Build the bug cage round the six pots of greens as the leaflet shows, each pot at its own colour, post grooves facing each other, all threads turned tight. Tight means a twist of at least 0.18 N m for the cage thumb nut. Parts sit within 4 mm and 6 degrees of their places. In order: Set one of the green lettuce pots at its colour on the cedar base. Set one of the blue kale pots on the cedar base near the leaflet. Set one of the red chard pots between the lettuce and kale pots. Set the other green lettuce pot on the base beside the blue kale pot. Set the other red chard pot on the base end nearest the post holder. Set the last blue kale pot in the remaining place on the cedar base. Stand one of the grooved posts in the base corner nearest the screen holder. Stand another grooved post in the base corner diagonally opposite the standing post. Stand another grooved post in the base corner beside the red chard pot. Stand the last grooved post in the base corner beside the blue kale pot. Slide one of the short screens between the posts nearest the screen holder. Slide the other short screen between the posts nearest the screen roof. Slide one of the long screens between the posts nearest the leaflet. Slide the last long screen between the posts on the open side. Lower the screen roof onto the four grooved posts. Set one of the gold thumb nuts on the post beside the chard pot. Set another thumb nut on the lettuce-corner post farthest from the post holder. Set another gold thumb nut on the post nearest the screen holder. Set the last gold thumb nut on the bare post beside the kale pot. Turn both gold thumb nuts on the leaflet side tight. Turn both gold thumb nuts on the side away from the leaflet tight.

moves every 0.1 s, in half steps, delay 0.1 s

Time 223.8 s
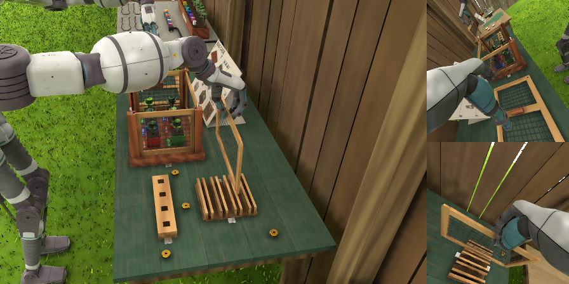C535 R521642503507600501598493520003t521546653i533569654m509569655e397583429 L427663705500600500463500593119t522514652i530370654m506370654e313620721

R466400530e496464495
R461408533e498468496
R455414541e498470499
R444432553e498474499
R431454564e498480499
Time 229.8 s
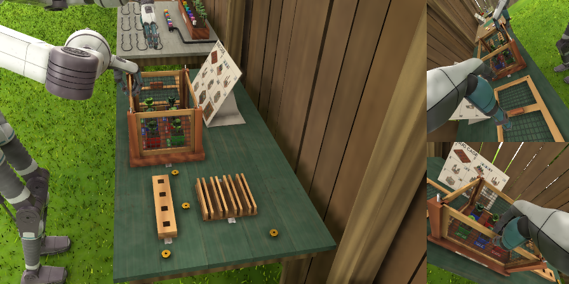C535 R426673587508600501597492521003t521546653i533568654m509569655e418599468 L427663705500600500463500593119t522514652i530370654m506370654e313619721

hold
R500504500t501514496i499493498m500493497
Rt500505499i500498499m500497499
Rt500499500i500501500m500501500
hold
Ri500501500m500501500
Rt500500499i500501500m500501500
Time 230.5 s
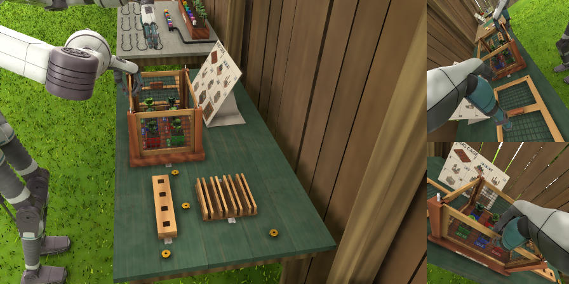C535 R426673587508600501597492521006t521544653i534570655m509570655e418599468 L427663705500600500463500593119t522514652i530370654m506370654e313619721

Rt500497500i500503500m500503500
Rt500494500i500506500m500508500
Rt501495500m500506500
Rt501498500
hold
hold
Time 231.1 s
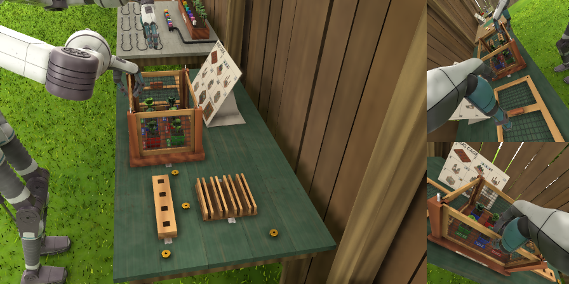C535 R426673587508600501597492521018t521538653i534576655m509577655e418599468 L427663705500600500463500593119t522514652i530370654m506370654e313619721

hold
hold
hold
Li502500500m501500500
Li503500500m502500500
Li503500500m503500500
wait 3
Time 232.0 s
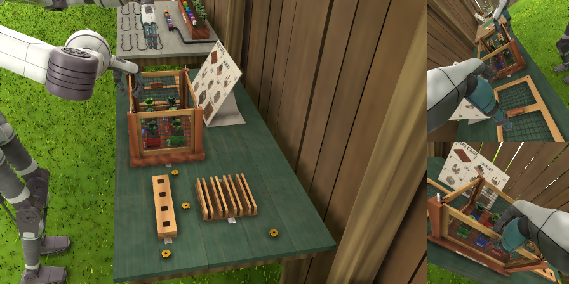C535 R426673587508600501597492521018t521539653i534576655m509577655e418599468 L428663705500600500463500593119t522514652i533371654m509370654e313619721

hold
L503524502500502497500t500499500m500501500
L506550502500506493500
L508576503502508491500
L511586505504510488500t500494501i500504501m500502500
L511594505505510486500t500491501i500508501m500505500
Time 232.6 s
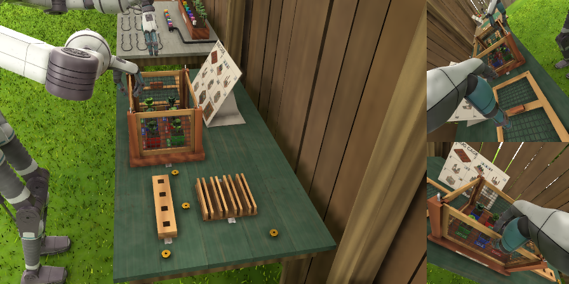C535 R426673587508600501597492521018t521539653i534576655m509577655e418599468 L429675705505600501468501595119t522512652i533371654m509371654e312623720

L512596504505510486500t500489501i500510501m500508500
L512594504504510488500t500489500i500510500m500510500
L509592504504510488500t499489500i501510500m500511500e503532482
L508576503504508488500t499489500i501510500m500511500e503524485
L505558504504506491500t500489500i500510500m500511500e502520487
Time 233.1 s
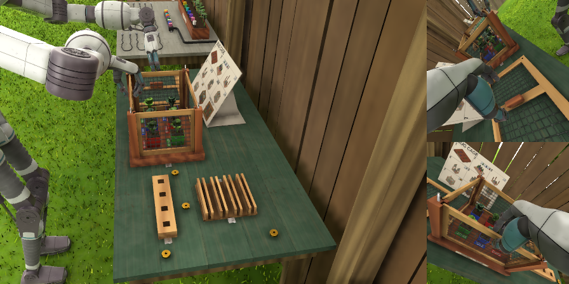C535 R426673587508600501597492521018t521539653i534576655m509577655e418599468 L432700707517599503477501597089t521495653i534387655m509384654e313633715

L503528502t500489500i500511500m500511500e503510492
L500512500501502498500t500489500i500511500m500511500e501504498
Lt500490500i500511500m500511500
R500500500 Lt500491500i500510500m500510500
Lt500492500i500506500m500511500
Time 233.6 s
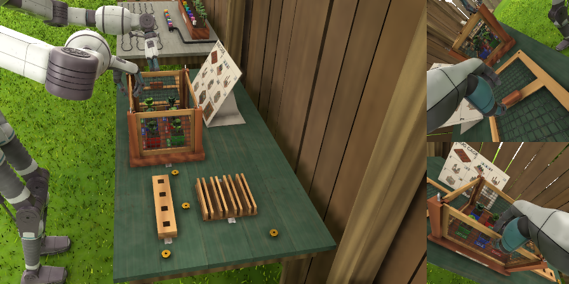C535 R426673587508600501597492521018t521539653i534576655m509577655e418599468 L433706707520598504480500598055t521479653i534404655m509402654e314636713

Lt500499500i500506500m500505500
Lt500498500m500505500
Lm500501500
R500496500 L500504500t500501500
R504470495 L497520500t500499500i500501500m500501500
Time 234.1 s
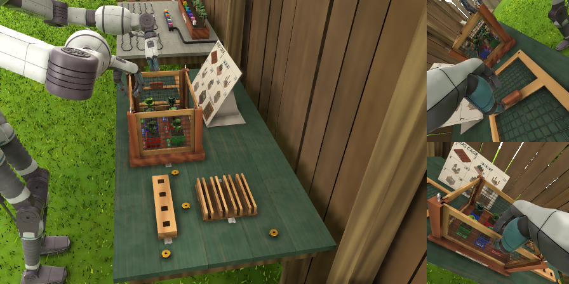C535 R426673587508600501597492521018t521539653i534576655m509577655e418599468 L433706707520598504480500598042t521474653i534412655m509411654e314636713

R509446487 L496536502i500500499
R527442460e488458452 L497544500t500498500
R545456432e472456420 L498546499i500499500
R557476413e458468405 L500544497
R561490406e448476402 L501536498
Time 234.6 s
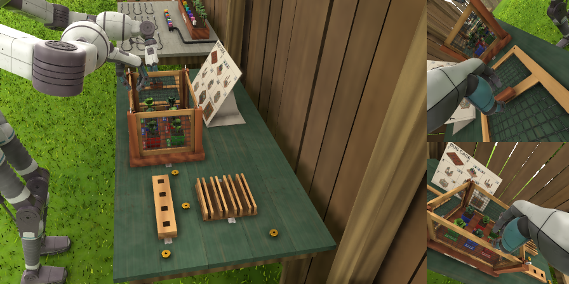C535 R433662576508600501597492521018t521539653i534576655m509577655e415591458 L433717708520598503480501598041t521473653i534411654m509411654e315640711

R561498406500498500500e444482404 L498536499502500501500
R560498408500492500500e439480408 L500528500t500498500i500502500m500502500
R560502408500478500500e430480406 L499518502t500495500i500505500m500505500
R562502409500466500500e426478408 Lt500495500i500505500
R560508408500458500500e428478420 Lt500495500i500505500m500505500
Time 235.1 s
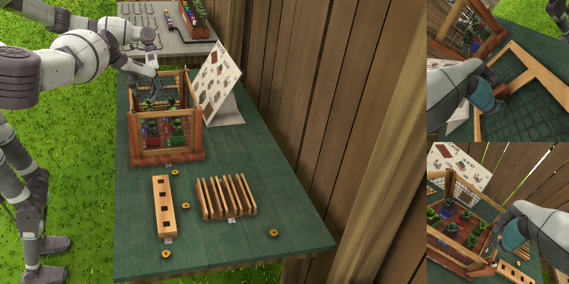C535 R450661551507600500594493533018t521539653i534576655m509577655e399585432 L433724708520598504480500598035t521470653i534414655m509415654e317643708

R559518409500452500500e436480435 Lt500496500i500505500m500505500
R557526415500452500500e450482456 Lt500496500i500505500m500505500
R554530423500456500500e469476475 Lt500496500i500505500m500505500
R550530432500462500500e483476485 Lt500496500i500506500m501500500
R544528440499468502500 Lt500496500i500506500m500499500
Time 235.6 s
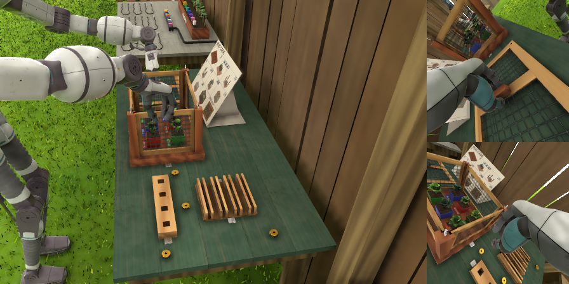C535 R465667528506600501573495568018t521539653i534576655m509577655e384579417 L433723707520598504480500598021t522463653i534422655m509422655e316642708

R539526444499470502500 Lt500495500i500501500m500498500
R539524444500468500500 Lt500499499i500502499m500501499
R539526444497468500500 Lt501490497i499506498m500506498
R537526446497470500500e502542504 Lt501483494i498511496m500510497
R541526441499466502500e504552508 Lt502478493i498513496m499510497
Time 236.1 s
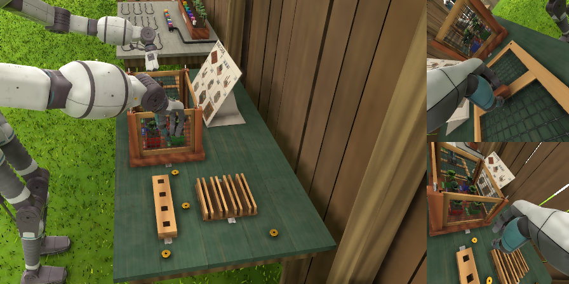C535 R475675512505600501550497587018t521539653i534576655m509577655e384580416 L433723708520598504480500598016t522460653i534424655m509423653e316643708

R545532432499462502500e517546517
R552536426499458502500e530538530 Lt502478493i498513496
R554540420496454502500e541538542
R555534421497454500500e548536553
R546530434497462500500e549532555
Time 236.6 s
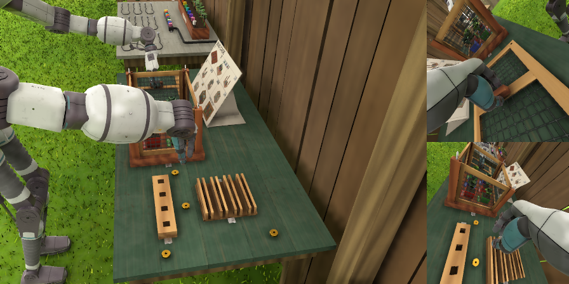C535 R488684493502600501514499599018t521539653i534577655m509577655e389592422 L433723708520598504480500598015t521459653i534425655m509424654e316643708

R534526450496472502500e541524550
R518512476e525510531
R505504494497496500500
hold
hold
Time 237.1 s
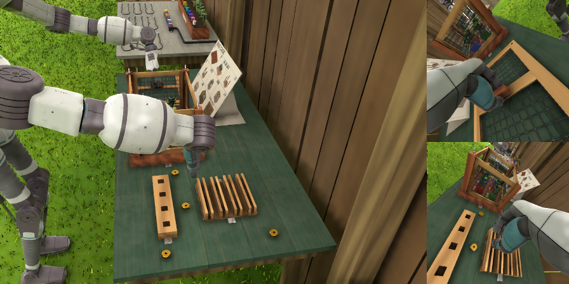C535 R494688484500600501497499600018t521539653i534577655m509577655e397597432 L433723708520598504480500598015t521459653i534425655m509424654e316643708

hold
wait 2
L500498500
hold
hold
L500484500
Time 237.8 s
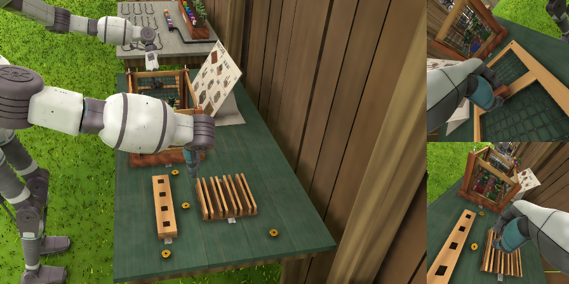C535 R494688484500600500497500600018t521539653i534577655m509577655e397597432 L433723708520598504480500598015t521459653i534425655m509424654e317643708

L501466498
L502450494m500509496
L503440490
L506422482
L508402476
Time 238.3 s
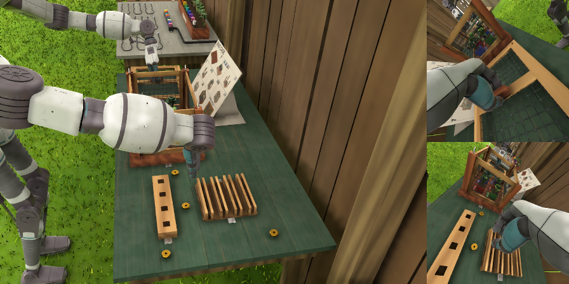C535 R494688484500600500497500600018t521539653i534577655m509577655e397597432 L433712706520598504480500598014t521459653i534425655m509424654e315640711

L507394473e492462524
L507394473e498462523
L507394473e503466517
L507394473e505468514
L510392473e511468513
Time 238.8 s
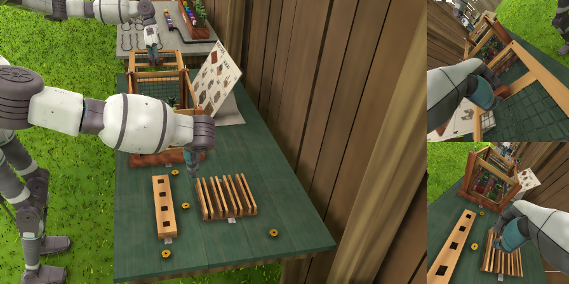C535 R494688484500600500497500600018t521539653i534577655m509577655e397597432 L435683699520598505479499598014t521459653i534425655m509424654e313630716

L508398472e515472511
L512398467e520474507
L515398456e525476503
L519420437t504479493e534486495
L523446418e539498487
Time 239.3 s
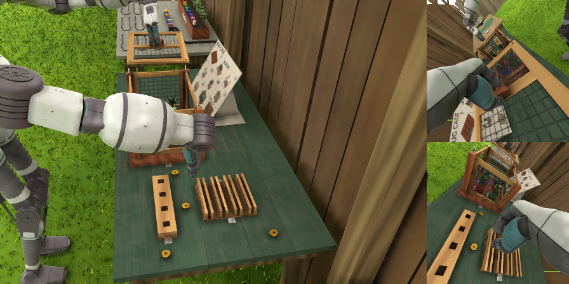C535 R494688484500600500497500600018t521539653i534577655m509577655e397597432 L439656689520598505479500598014t521459653i534425655m509424654e317622719

L531468404
L533486398
L532498395
L534496396
L531496396
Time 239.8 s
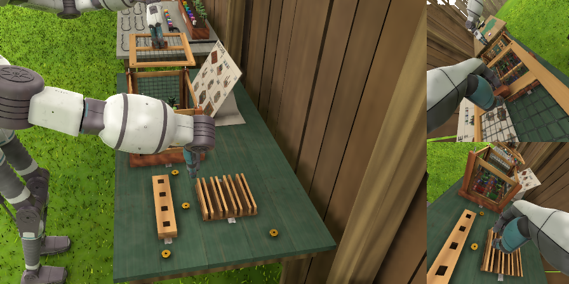C535 R494688484500600500497500600018t521539653i534577655m509577655e397597432 L447650662520598505479500598015t522460653i534425655m509424654e330625713

L530500395
L531500396
L532500395e555512459
L532498395e556508457
L531498396
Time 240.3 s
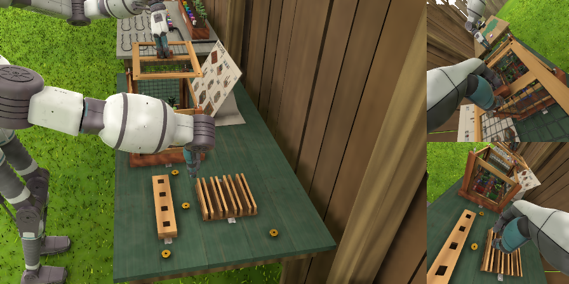C535 R494688484500600500497500600018t521539653i534577655m509577655e397597432 L456651633520598505479500598015t522460653i534425655m509424654e346630702

L530500395
L529500400
L525500415
L520498435
L512498464
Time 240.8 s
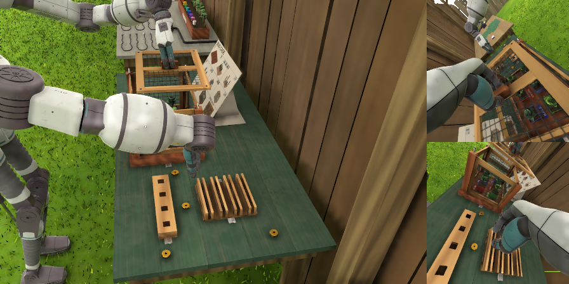C535 R494688484500600500497500600018t521539653i534577655m509577655e397597432 L464651608519598505479499598015t522460653i534425655m509424654e361632688

hold
hold
hold
hold
hold
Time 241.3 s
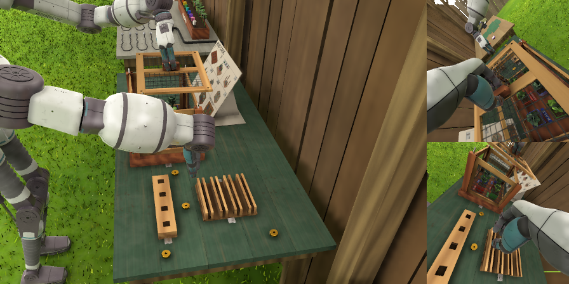C535 R494688484500600500497500600018t521539653i534577655m509577655e397597432 L465651605520598504479500598015t522460653i534425655m509424654e363632685

L498500499
L498500499
hold
hold
L484502481
L471508462498498499500
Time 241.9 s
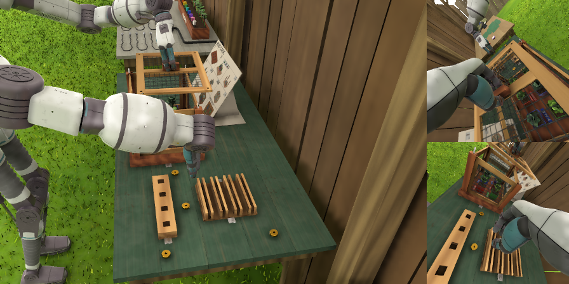C535 R494688484500600500497500600018t521539653i534577655m509577655e397597432 L465651605520598504480500598015t522460653i534425655m509424654e363633685

L464512451
L463512453500498500500
L470520463500498500500
L482526477
L492518491
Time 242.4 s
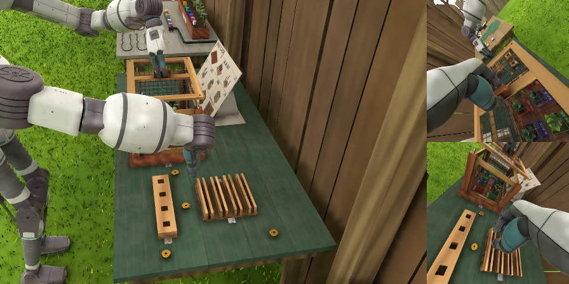C535 R494688484500600500497500600018t521539653i534577655m509577655e397597432 L456655594521598504478500597015t522460653i534425655m509424654e361637684

L498504499
hold
hold
L498504499
L500510500
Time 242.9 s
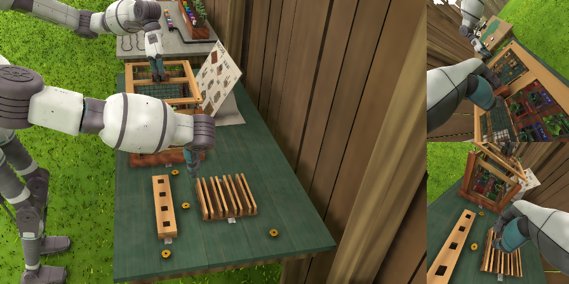C535 R494688484500600500497500600018t521539653i534577655m509577655e397597432 L455657593521598504478501597015t522460653i534425655m509424654e360639683

L500514500
L500512500
L500506500
hold
hold
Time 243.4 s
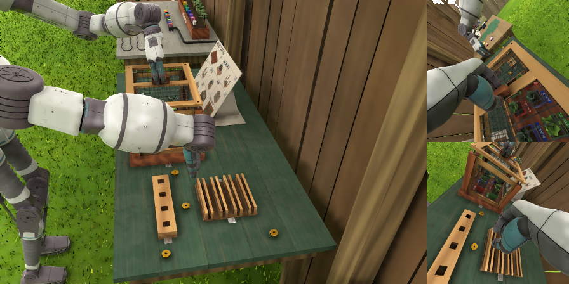C535 R494688484500600500497500600018t521539653i534577655m509577655e397597432 L455660593520598504478501597015t522460653i534425655m509424654e359640683

hold
L498508499
L498516499
L500520500
L500518500
hold
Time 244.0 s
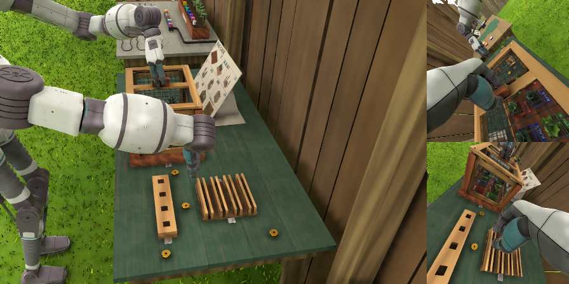C535 R494688484500600500497500600018t521539653i534577655m509577655e397597432 L455663592521598504478501597015t522460653i534425655m509424654e358641683

hold
L500500500
hold
L500502500t502484495i498509497m499507497
Lt501495499i499503499m500502499
Lt500501500i500499500m500499500
hold
Lt500501500i500499500m500499500
Li500499500m500499500
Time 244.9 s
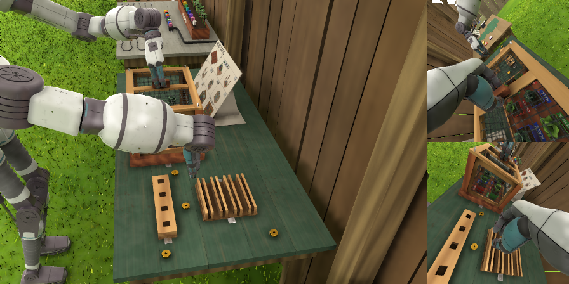C535 R494688484500600500497500600018t521539653i534577655m509577655e397597432 L455665592520598504478501597018t521462653i534423655m509423654e358642683

Lt501502500i500497500m500497500
Lt500507500i500492500m500493500
Lt500508500m500493501
Lt500505500
Lt500502500
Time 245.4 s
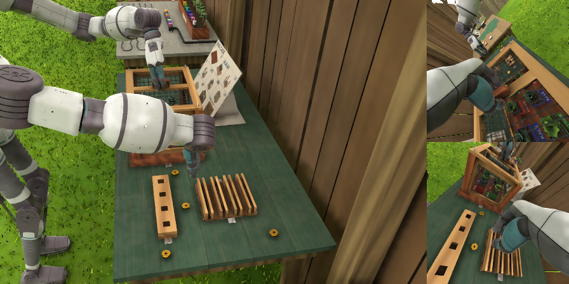C535 R494688484500600500497500600018t521539653i534577655m509577655e397597432 L455665592520598504478501597033t521469653i534416655m509416654e358642683

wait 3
Rt500499501i500503501m500499499
Rt500488502i499516503m499491493
Rt500470503i495534503m498478471
Rt500460500i491542499m499479452
Rt500461497i492533496m500488455
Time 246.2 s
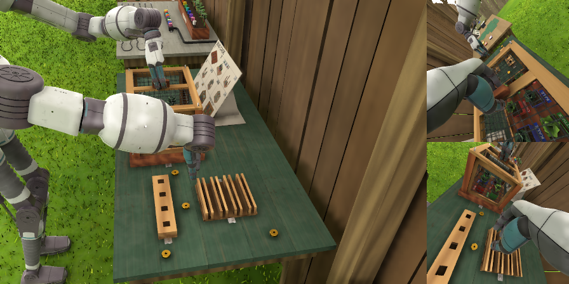C535 R494688484500600500497500600033t521526656i532594658m508565644e397597432 L455665592521598504478501597034t521469653i534415655m509415655e358642683

Rt500475496i492519495m501500470
Ri496508497m501501486
Rt500496499
hold
R495506486500504500500t500505501i499498501 L500484500
